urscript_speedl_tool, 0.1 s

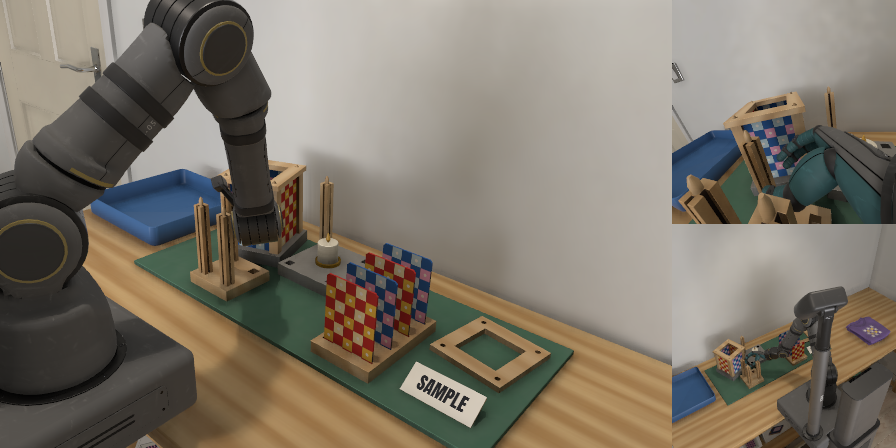R -159 443 974, -64 53 56, 66 0 75, 34, tips 13 16 104, 18 62 105, 4 62 106. Base. Camera 559, 1 41 91, 100 -3 0

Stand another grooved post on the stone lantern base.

speedl(in_tool([-0.001, 0.002, 0.030, 0.00, 0.00, 0.00]), a=5)
rq_move(149)
set_thumb([0.000, 0.000, 0.000])
set_index([0.000, 0.000, 0.000])
set_middle([0.000, 0.000, 0.000])
set_base([0.000, 0.000, 0.00])
